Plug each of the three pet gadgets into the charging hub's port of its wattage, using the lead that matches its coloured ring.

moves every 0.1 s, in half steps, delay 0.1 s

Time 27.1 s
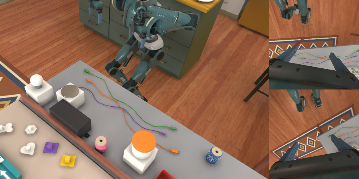C547 R461696585500600500557500418110e452655658 L527701535500600501557500418110e601661542

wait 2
L499500498499500503500
L498500494498500504500
L498502489497500507500e509504503
L495502484495502511500e513504506
L494500480492502513500e517508503
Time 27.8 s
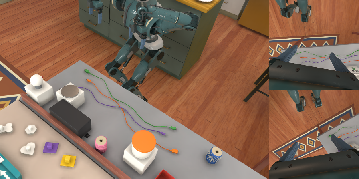C547 R461696585500600500557500418110e452655658 L527701533496600499557501418110e602661542

L493500478491502515500e519512504
L491500475490504518500e522516505
L490498471487506520500e524520503
L487496466484506523500e527520504
L486494464483506525500e528522506
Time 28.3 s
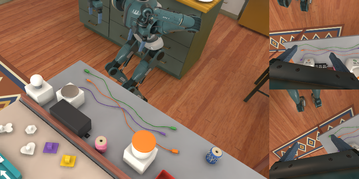C547 R461696585500600500557500418110e452655658 L524701526479597489553502415110e607665543

L485492462482508527500e528526506
L484490461479510526500e527530504
L481486460475512528500e527534501
L477480462475512531500e526538500
L474476464472514530500e523538499
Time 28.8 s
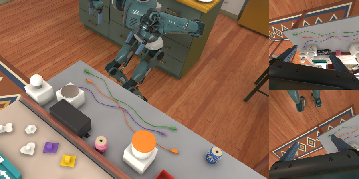C547 R461696585500600500557500418110e452655658 L519698516454585475545498411110e615673544

L472472465468516531500e521542498
L471466471466518532500e521548496
L468460478462520533500e516546495
L463454484457522533500e508546490
L460444490455522534500e506548487
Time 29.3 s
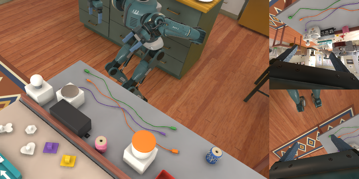C547 R461696585500600500557500418110e452655658 L511689508426556462532479407110e620684543

L459430496450522538500e500546486
L458412501442520543500e496544483
L462394511435520547500e488542479
L469386523433518547500e482536476
L479392538434518546500e481528479
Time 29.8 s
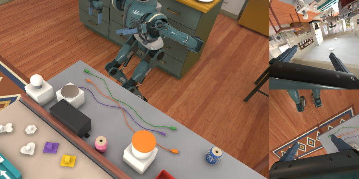C547 R461696585500600500557500418110e452655658 L500665509407502464529444422110e619697538

L486404552437520542500e482522481
L493416565438522536500
L495434575437522532500
L495454587436526526500
L495472597434528520500
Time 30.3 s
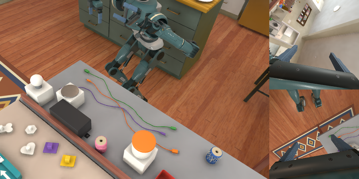C547 R461696585500600500557500418110e452655658 L497643526410456497541419457110e613703533

L493494603435530514500
L492516604433530508500
L491538599432530502500
Re501500502 L490558593430530496500e464496478
L486576581428530490500e462486482
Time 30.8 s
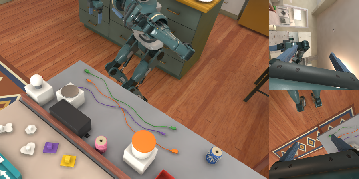C547 R461696585500600500557500418110e452655658 L495646553421463548542409499110e605704527

L487598578419530482500e459478482
L485614558419526475500e461470485
L489612527429518473500e466470489
L494604502432512470500e470470491
L498602482435508466500e472464494
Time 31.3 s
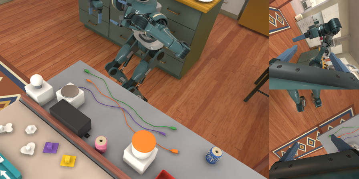C547 R461696585500600500557500418110e452655658 L492673567433520572530419550110e596698523

L501592466439504466500e476464497
L507582452442500466500e477468498
L512570442445494467500e482466502
L516554434449490469500e484462505
L520540432454490470500e489466505
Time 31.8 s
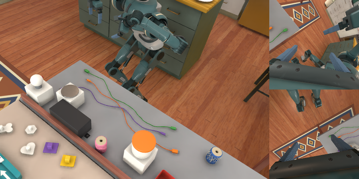C547 R461696585500600500557500418110e452655658 L494695554449573546509452587110e589689522

L522530432458488473500e489470505
L523520437462486475500e492474506
L525512443467486476500e493474507
L525506450472488480500e496476508
L520500458477490484500
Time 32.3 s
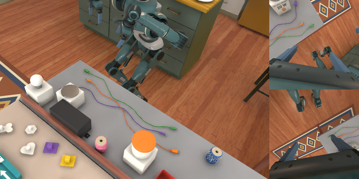C547 R461696585500600500557500418110e452655658 L500701537466594511491486599110e587682524

L516498466482490488500
L512498475487492492500
L509498485492496496500
L504500492496498498500
L501500497
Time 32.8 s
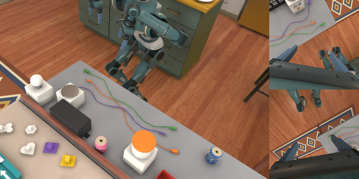C547 R461696585500600500557500418110e452655658 L504701530474597496484499599110e587679524

hold
hold
R500496500 L501496502e504492502
R500484500e500486500 L501484502e504480502
R500468500e500470500 L500468500e501468502
R500454500e502460499 L500454500e498458501
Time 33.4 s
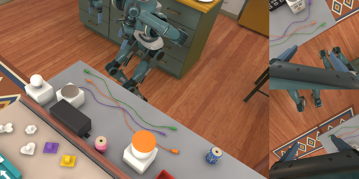C547 R461694585500600500557500418110e452653658 L504699530475597496483500599110e587677525

R500448500e502456499 L500450500e498454501
R500452500e502456499 L500452500e498456501
R500458500e500458500 L500458500e500458500
R500460500e500460500 L500460500e500458500
R500462500e498460501 L500462500e500460500
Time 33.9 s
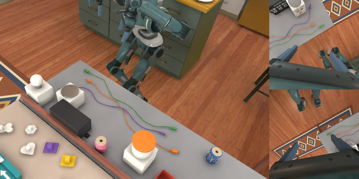C547 R461681585500600500557500418110e452642658 L504686530475597496483500599110e586665525

R500466500e498460501 L500464500e502462499
R500476500e497464502 L500476500e503468498
R500488500 L500490500
R500498500
hold
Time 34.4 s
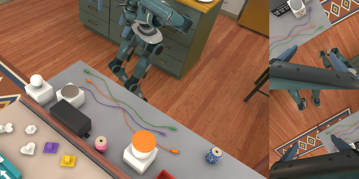C547 R462674585500600500557500418110e452633658 L504679530475597496483500599110e587656525

hold
hold
hold
B501502502
B503505505
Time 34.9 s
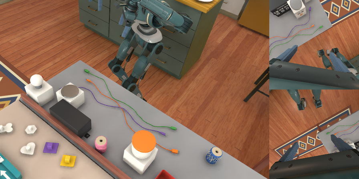C547 R461674585500600500557500418110e452633658 L504679530475597496483500599110e587656525

B506509508
B508513510
B510517513
B511520517
B513522520
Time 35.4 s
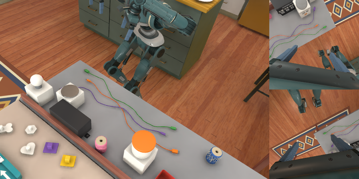C547 R464674574500600500560500420110e452633649 L509679521475597495480500598110e591656520

B515525522
B517528523
B518531525
B519533528
B520535530
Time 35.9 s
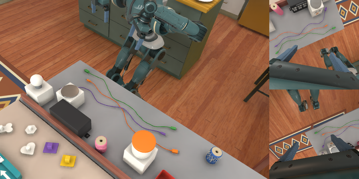C547 R473674550500600500567500425110e454633625 L522679501475597493471500596110e603656508

B521536531
B521537531
B522539532
B522540533
B522540534
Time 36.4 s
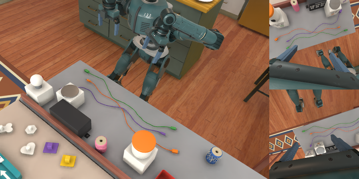C547 R488674519500600500575500434110e460633591 L543679476476597490460500592110e622656493

B522539533
B522538533
B522538532
B522537531
B521536530
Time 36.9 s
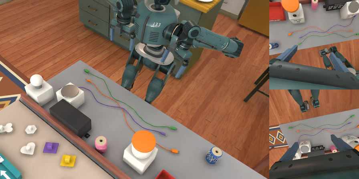C547 R507674489500600500583500444110e470633557 L567679453478597487449500586110e644656480

B519534529
B518532527
B517529525
B516526523
B514524520
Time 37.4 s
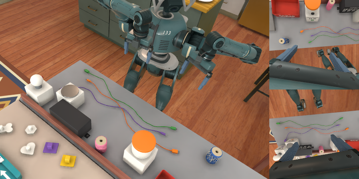C547 R526674465500600500588500453110e483633528 L589679436479597485440500580110e663656470

B512521517
B510518515
B508514513
B507510509
B505507506
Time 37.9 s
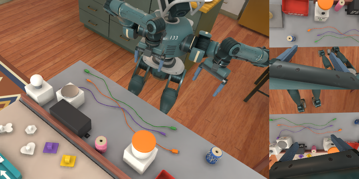C547 R538674453500600500591500458110e492633512 L603679428480597484435499576110e676656466

hold
hold
hold
hold
hold
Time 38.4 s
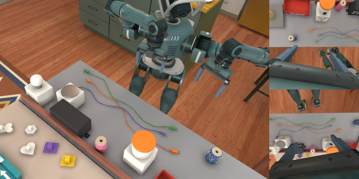C547 R539674452500600500591500459110e493633510 L604679427480597483435500576110e678656465

hold
hold
R496502501500502500500
R481510503500508500500
R461520506500520500500
R433532511500542500500
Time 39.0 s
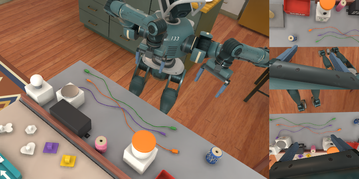C547 R538675452500600500590500456110e491633510 L604679427480597483435500576110e678656465

R409544515500564500500
R396552516500578500500e435506547
R391556517500584500500e442506550
R390556518500586500500e445510548
R388556516500586500500e449514546
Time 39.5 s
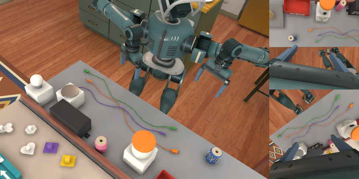C547 R514687456500600500550500413110e476635521 L604679427480597484435500576110e678656465

R388556516501586502500e454516543
R390556518501586502500
R394556517500584500500e451538535
R396556516500582500500e445556529
R393558516501582502500e449558529
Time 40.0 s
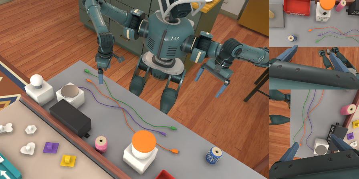C547 R484702460500600500471500404110e462641532 L604679427480597483435500576110e678656465

R391560517501584502500e457554529
R392560518501586502500e461556528
R394562517498584501500e468552521
R397562515498580501500e474550519
R406560514501570502500e481548510
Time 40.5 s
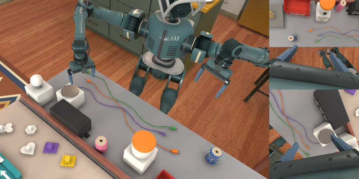C547 R454719465500600500412500453110e450657540 L604679427480597483435500576110e678656465

R428554511501542502500
R452544508498516501500
R478524503
hold
hold
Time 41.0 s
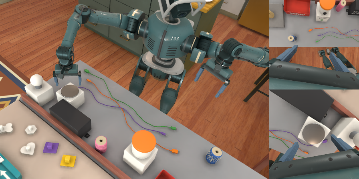C547 R437731467500600500401500487110e447666541 L604679427480597483435500576110e678656465

hold
hold
R500500500
R501508497
R501526494502500499500
R503542493
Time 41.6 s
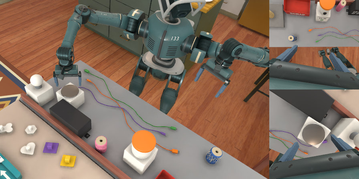C547 R437733467500600500401500486110e447666541 L604679427480597483435500576110e678656465

R501550494
R501548497
R502542499
R500532500
R500520500
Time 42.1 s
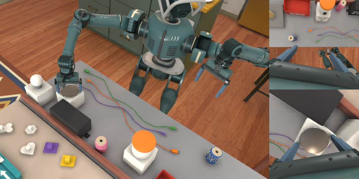C547 R438745466500600500401500486110e447670538 L604679427480597483435500576110e678656465

R499518503
hold
hold
R499512503
R498508501502500499474
hold
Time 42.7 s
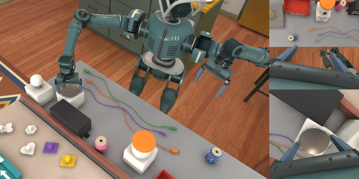C547 R438745466500600500401500486110e447671538 L605679427480597483435500576110e678656465

hold
R501508502
hold
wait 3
R498502501
R501498502
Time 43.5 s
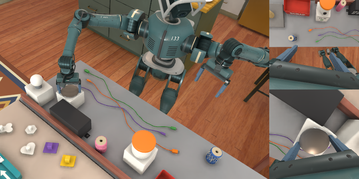C547 R438745466500600500401500486098e447671538 L604679427480597483435500576110e678656465

R512492499
R526488495
R552488485e508486480
R574488470e513484470
R583488455e519486456
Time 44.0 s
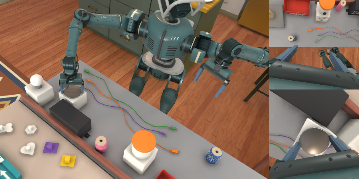C547 R444745464499600501401499487098e447670537 L604679427480597483435500576110e677656465

R579488445
R577488442
R575488443
R575488443
R572488443
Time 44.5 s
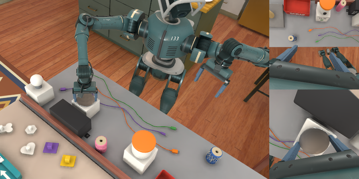C547 R464745450500600501401500487098e454668523 L604679427480597483435500576110e678656465

R571488444
R566488447
R567488449
R568490448e554498448
R568490448
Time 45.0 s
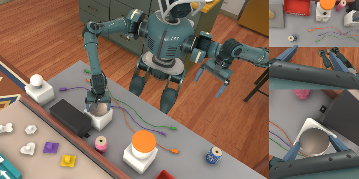C547 R483745436501600501401501486098e465670508 L604679427480597484435500576110e678656465

R572490445
R568492448
R565490450
R556492458
R537496473
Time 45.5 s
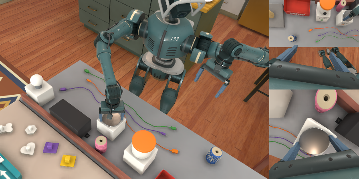C547 R501745421501600501401501486098e482673494 L604679426480597484435500576110e678656465

R519500485
R508506494
R502510499
R502514499
hold
